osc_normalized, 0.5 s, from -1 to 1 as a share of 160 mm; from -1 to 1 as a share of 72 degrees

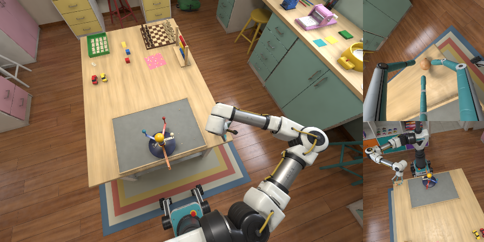R 501 -377 61, 13 -45 -88, -31 83 -47, 51, tips 0 -32 199, 27 16 200, -28 16 200. Base. Camera 261 -27 928, 40 -12 -91, -31 -95 -1

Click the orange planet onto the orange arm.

[0.014, -0.058, -0.219, 0.000, 0.000, 0.000, 0.42, 0.000, 0.000, 0.000, 0.000, 0.000, 0.000, 0.000, 0.000, 0.000, 0.000, 0.000, 0.000]
